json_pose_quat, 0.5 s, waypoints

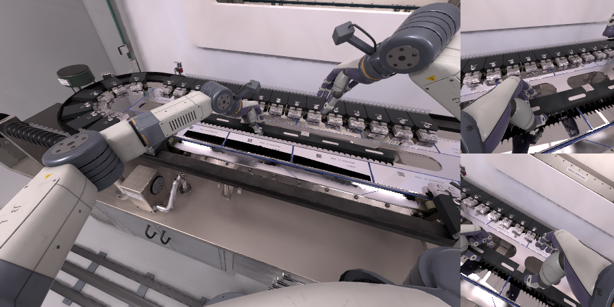R 499 -374 200, 17 18 -97, 88 -47 6, 69, tips 15 5 124, 21 89 126, 4 89 125, -12 89 122, -27 88 109. L 584 -242 64, -31 -49 -81, -86 52 1, 22, tips 14 -21 124, 15 -71 125, 6 -45 63, -10 -42 56, -22 -41 51. Base. Camera 129 -19 460, 66 -16 -73, -23 -97 0
{"right": {"position": [0.499, -0.374, 0.200], "rotation": [0.036, -0.850, -0.512, -0.119], "gripper": 0.069, "thumb": [0.015, 0.005, 0.124], "index": [0.021, 0.089, 0.126], "middle": [0.004, 0.089, 0.125], "ring": [-0.012, 0.089, 0.122], "little": [-0.027, 0.088, 0.109]}, "left": {"position": [0.584, -0.242, 0.064], "rotation": [0.267, 0.468, -0.829, 0.146], "gripper": 0.022, "thumb": [0.014, -0.021, 0.124], "index": [0.015, -0.071, 0.125], "middle": [0.006, -0.045, 0.063], "ring": [-0.010, -0.042, 0.056], "little": [-0.022, -0.041, 0.051]}, "base": [0.000, 0.000, 0.000]}

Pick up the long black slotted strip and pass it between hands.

{"right": {"position": [0.498, -0.374, 0.200], "rotation": [0.035, -0.849, -0.514, -0.116], "gripper": 0.068, "thumb": [0.015, 0.005, 0.125], "little": [-0.028, 0.091, 0.108]}, "left": {"position": [0.583, -0.243, 0.134], "rotation": [0.277, 0.464, -0.829, 0.148], "gripper": 0.007, "thumb": [0.018, -0.047, 0.117], "index": [0.019, -0.045, 0.117], "ring": [-0.010, -0.043, 0.055], "little": [-0.021, -0.040, 0.052]}}
